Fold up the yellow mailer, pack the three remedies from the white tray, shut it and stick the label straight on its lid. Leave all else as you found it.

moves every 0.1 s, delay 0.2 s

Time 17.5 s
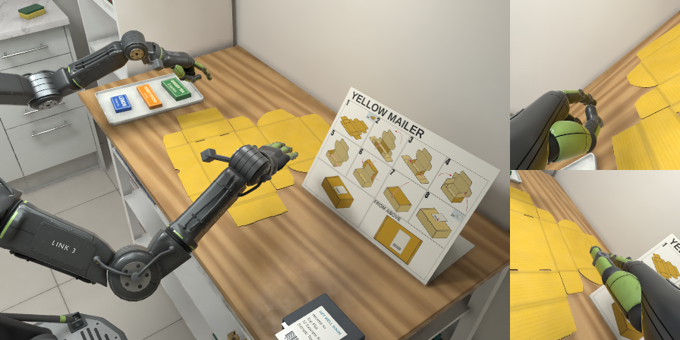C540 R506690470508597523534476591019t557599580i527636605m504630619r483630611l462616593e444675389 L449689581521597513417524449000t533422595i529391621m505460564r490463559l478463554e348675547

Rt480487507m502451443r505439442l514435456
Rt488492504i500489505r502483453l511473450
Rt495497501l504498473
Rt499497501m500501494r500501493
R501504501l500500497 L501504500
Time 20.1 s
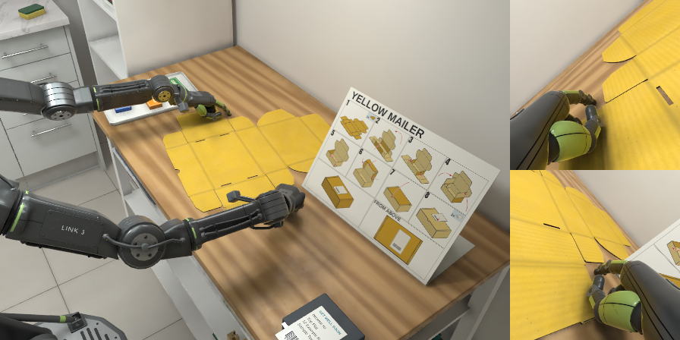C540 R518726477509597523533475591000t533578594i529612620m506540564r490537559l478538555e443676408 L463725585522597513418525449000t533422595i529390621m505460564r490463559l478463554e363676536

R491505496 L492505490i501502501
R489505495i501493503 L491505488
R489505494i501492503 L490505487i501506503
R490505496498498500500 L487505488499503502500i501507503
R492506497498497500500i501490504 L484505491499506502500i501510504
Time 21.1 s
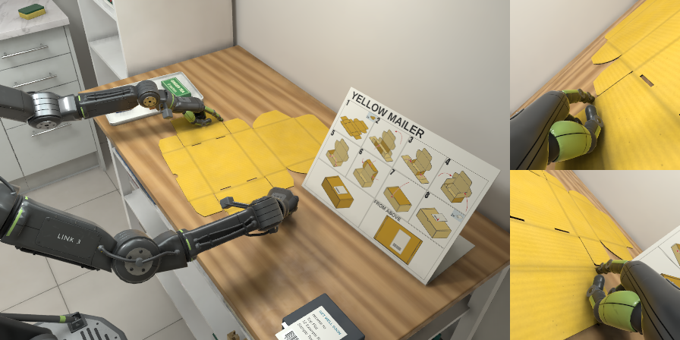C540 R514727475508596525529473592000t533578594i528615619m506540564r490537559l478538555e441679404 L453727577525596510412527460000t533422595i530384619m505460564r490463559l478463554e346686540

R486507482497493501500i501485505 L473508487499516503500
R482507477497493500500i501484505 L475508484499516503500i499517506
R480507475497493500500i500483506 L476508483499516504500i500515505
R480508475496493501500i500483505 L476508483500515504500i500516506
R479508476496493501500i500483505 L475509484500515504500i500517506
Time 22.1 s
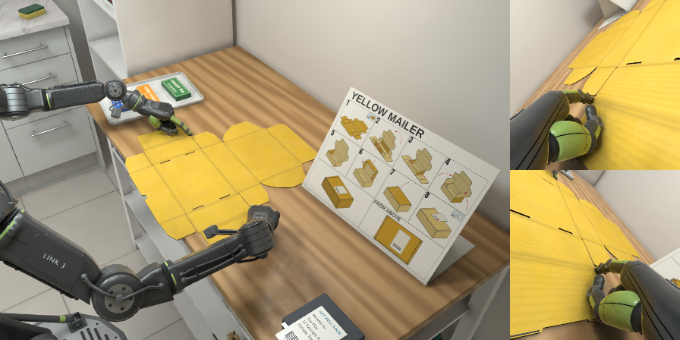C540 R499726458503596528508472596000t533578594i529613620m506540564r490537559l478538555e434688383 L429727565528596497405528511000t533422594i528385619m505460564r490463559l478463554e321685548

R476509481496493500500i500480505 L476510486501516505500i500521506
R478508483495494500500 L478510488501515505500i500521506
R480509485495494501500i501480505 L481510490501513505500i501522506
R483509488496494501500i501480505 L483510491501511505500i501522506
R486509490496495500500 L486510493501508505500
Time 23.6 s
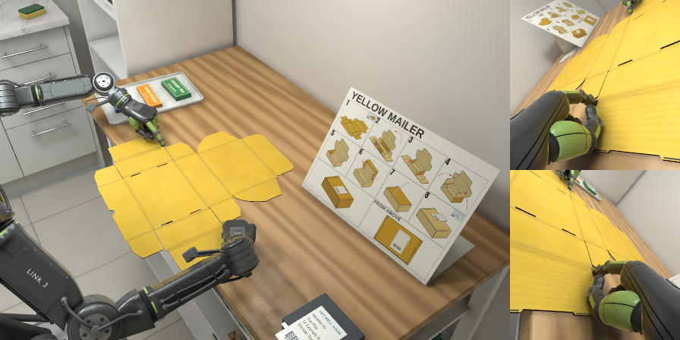C540 R487725447498596527494473596000t533578594i532603624m506540564r490537559l478538555e430688372 L417725559525596488413528541000t533422594i533395623m505460564r490463559l478463554e317683550

R474482521494506500500i498506499 L508503510498507498500i497511502
R464487526494508500500i500511498 L510506511497510495500i496508502
R460490528494509501500i498513497 L511508510496511494500i496505501
R460493528494509501500i499511497 L513509509496511494500i496503501
R462493527494508501500i499509497 L512509507497511495500i496501500
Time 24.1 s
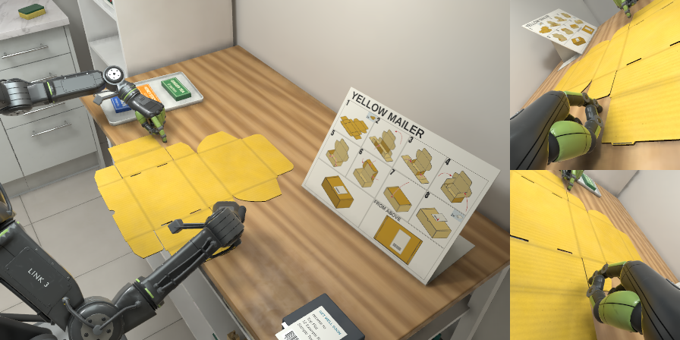C540 R476717456500599517503483598000t533578595i530599625m506540564r490537559l478538555e428689370 L422725564529594480421535551000t533422594i532405625m505460564r490463559l478463554e331682549

R461493528494508501500i500506498 L508507502499507497500i495500500
R460493529494509501500 Li496500500
R459493529494509501500 Li496499500
R458493529494509501500 Li497499500
R459493530494509501500 Li497499500
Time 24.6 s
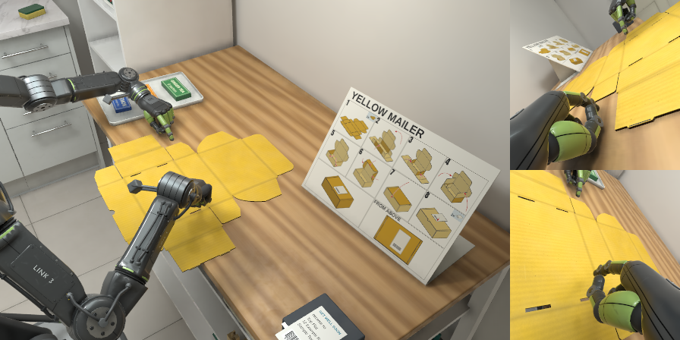C540 R455714470500600505519495598000t533578595i529609621m506540564r490537559l478538555e426694380 L427727566533590471431544558000t533422594i528400624m505460564r490463559l478463554e344677548

R463493527494509501500 Li499498500
R477495517 Li500497499
Li501497499
Li501497499
Li502496499
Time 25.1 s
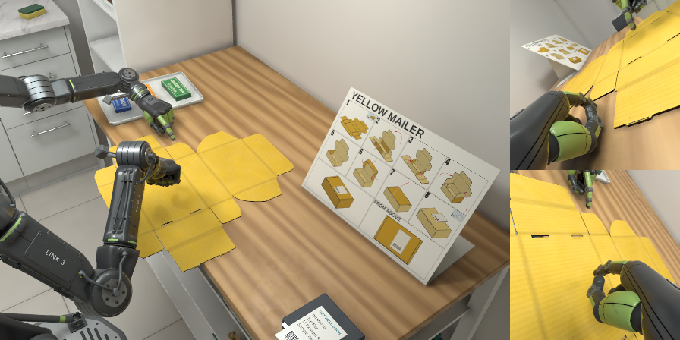C540 R438711483499600496532504595000t533578595i529610621m506540564r490537559l478538555e425697394 L427727567532590471431543558000t533422594i526393623m505460564r490463559l478463554e344678548

Li502497499
R499499499 Li502497499
Li501500500
R498499498 Li501501500
Li500502500
Lt499500500
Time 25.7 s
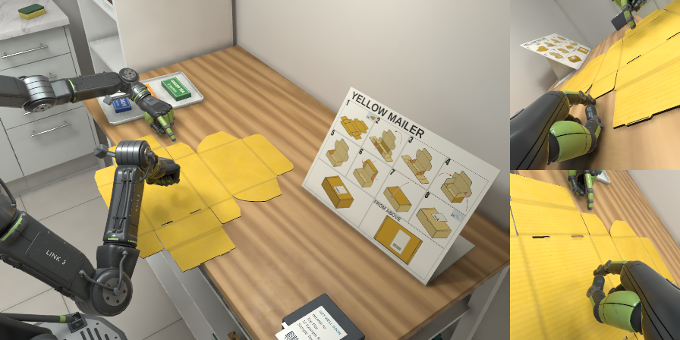C540 R438711483499600497532503595000t533578595i529610621m506540564r490537559l478538555e425697394 L427728566532591472430542558000t533422594i529388621m505460564r490463559l478463554e344678548

R500499499
hold
R501499500 L500499500
R502499500 L502499500 B497500500
R504499501 L505498501t501500500 B494501500
R505498502500501500500 L506498501 B493501500
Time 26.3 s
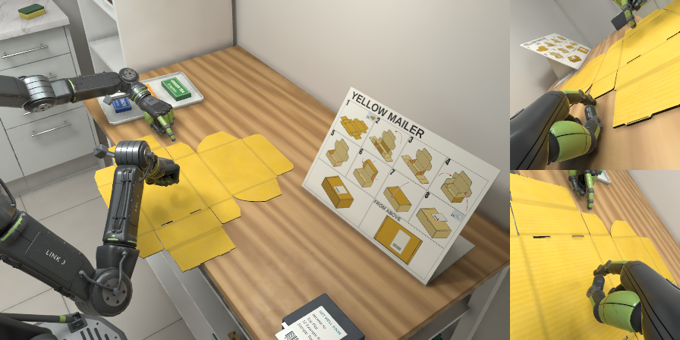C540 R438711483499600497532504595000t533578595i529610621m506540564r490537559l478538555e425697394 L427728567532591472430542558000t532422594i529390621m505460564r490463559l478463554e344677548

R505498502 L506498501 B492501501
R506500502 L506499501 B492500501
R505499501 L504499500 B494500500
R503499500 L502498499
Lt499500501
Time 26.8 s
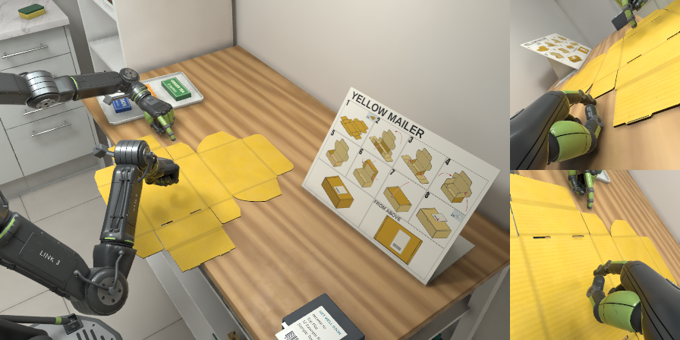C540 R437711482499600496532504595000t533578595i529610621m506540564r490537559l478538555e422696394 L427728567532590472430543558000t533422594i529390621m505460564r490463559l478463554e350671545

hold
hold
hold
Lt500501500
hold
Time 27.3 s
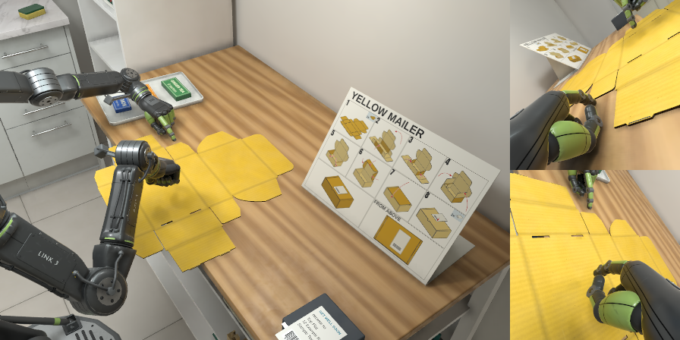C540 R438711482499600496532504595000t533578595i529610621m506540564r490537559l478538555e422696394 L427728567532591472430543558000t532421594i529390621m505460564r490463559l478463554e351670545

hold
hold
Rt499498503i499500500
Rt498483517i495499501m500500502r500501501 Lt501500501
Rt493456530i491498502m500501505r500501503l500500501
Rt489431527i489497502m500503509l501500502
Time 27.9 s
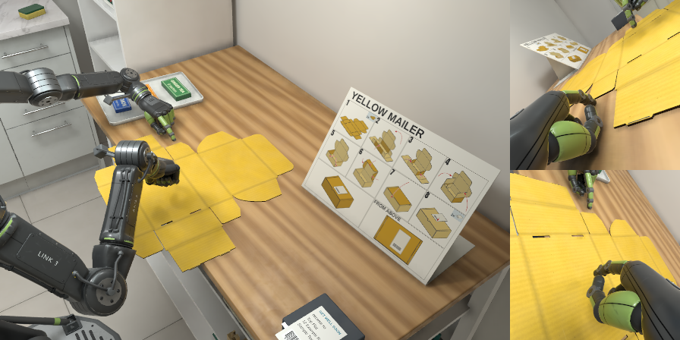C540 R438711482499600496532504595000t532574599i527610622m506540564r490537559l478538555e422696394 L427728567532591472430542558000t532422594i529390621m505460564r490463559l478463554e351670545

Rt486431513i492496501m501502507r500502505l501501504 Lt500501500
Rt487449500i495497501m501502505
Rt492473496r500501503
Rr500500502
Rr500500502l500501501
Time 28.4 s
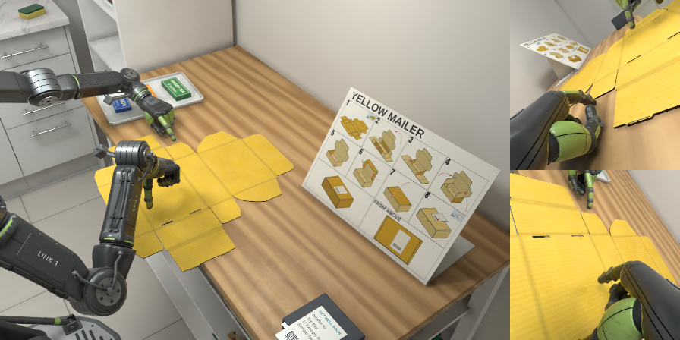C540 R438711482499600496532504595068t516491624i515606624m507543573r490540564l479538559e422696394 L427728567532591472430543558000t533422594i529390621m505460564r490463559l478463554e351670545

hold
R499501499
R500510499501500500500 L498497498t500500501
R501518500 L497495498
R501519499501500499500
R500516499
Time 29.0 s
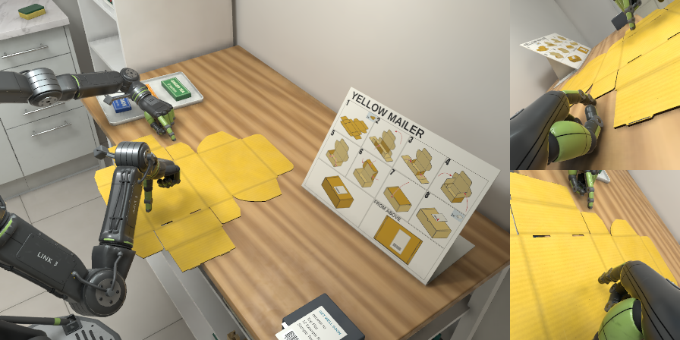C540 R438715482499600497532503595071t515488623i515606624m507543574r490540566l479539560e421698392 L427727566532591472430542558000t533422595i529390621m505460564r490463559l478463554e349672545

R500513499
R499510499501500499500
R499508498502500497500
R498507497503500494500i501500500
R498506497503500493500
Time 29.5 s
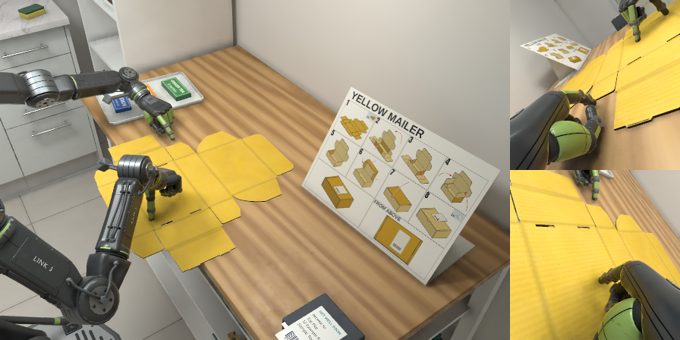C540 R438720483501600500532499595072t515487623i514605624m507543574r490540566l479539560e418699389 L426727566532591472430543558000t533422595i529390621m505460564r490463559l478463554e348672545

R497506496504500492500t501502501
R497506496504500492500i501501500
R497506496504500493500 L500498497
Rt501502501 L504499493
R499506498501500499500 L507500488
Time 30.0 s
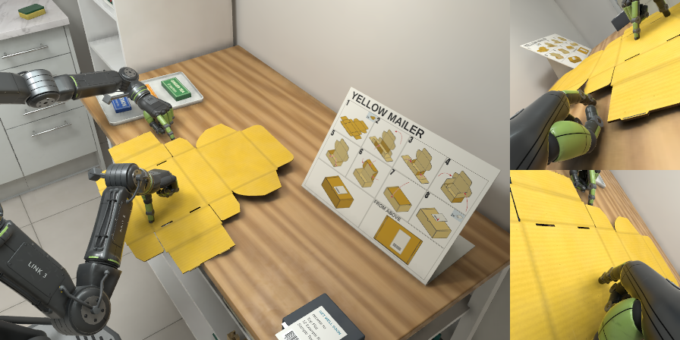C540 R437720483515599508532488594072t514487623i515606624m507543574r490540566l479539560e414701384 L427727566532590472430543558000t533422595i529390621m505460564r490463559l478463554e348672545

Ri502500500 L509499485
R500506498499500501500t502502501 L507499487
R501507498497500504500 L505499491
R502507499496500507500t503502501 L503498494
R502508499495500508500 L502498495
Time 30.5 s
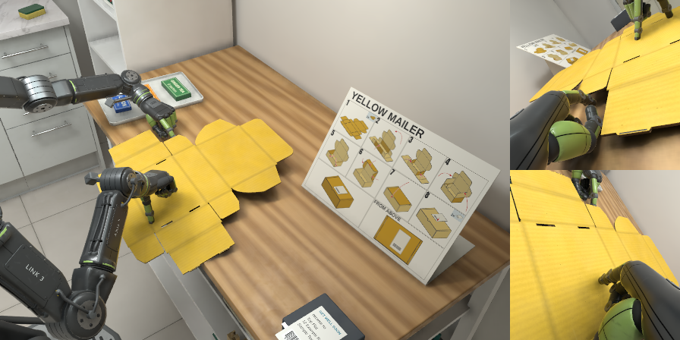C540 R437720482517598509532486594071t514487623i515605624m507543574r490540566l479539560e414701385 L430727561532591472430542558000t533422595i528391621m505460564r490463559l478463554e346676543

R502509499494500509500 L502495494
R501509499494500509500i501503499 L504486490500499499500i501499500
R501510499495500508500 L506476484
R500510498496500505500t502504501 L507474479502499500500
L509476475503500503500
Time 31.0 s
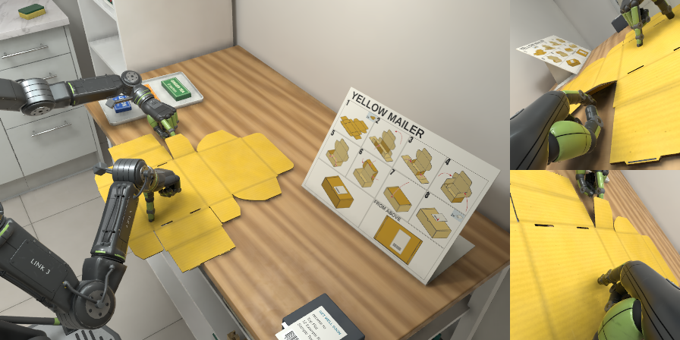C540 R438720483503600501533498594072t515486622i515604624m507543574r490540566l479539560e418699390 L432723557533590472430543557000t533422595i528391622m505460564r490463559l478463554e342679544

L512481472505500506500i501498499
Rt502504502i502503499 L515488471506500507500
Rt502505502 L515496472507500508500
L515503474507500508500e514493498
Ri501503499 L513508479506500507500
